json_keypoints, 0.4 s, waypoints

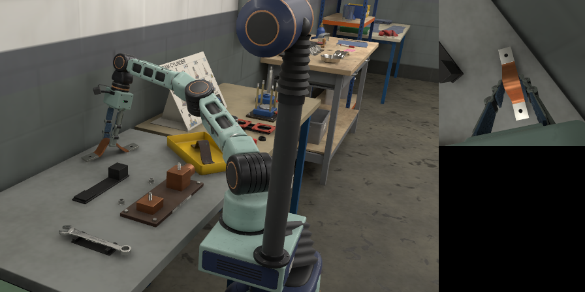R 645 -274 63, 11 23 -97, 90 -44 0, 38. Base. Camera -272 1113 704, 31 -88 -37, -93 -36 7
{"arm": {"points": [632.4, -302.1, 178.9, 619.3, -261.7, 63.0, 671.5, -287.2, 62.8]}, "base": [0.0, 0.0, 0.000]}

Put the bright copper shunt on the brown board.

{"arm": {"points": [622.0, -310.3, 238.3, 620.2, -259.1, 127.1, 662.6, -282.6, 126.2]}, "base": [-0.2, 0.0, 0.000]}
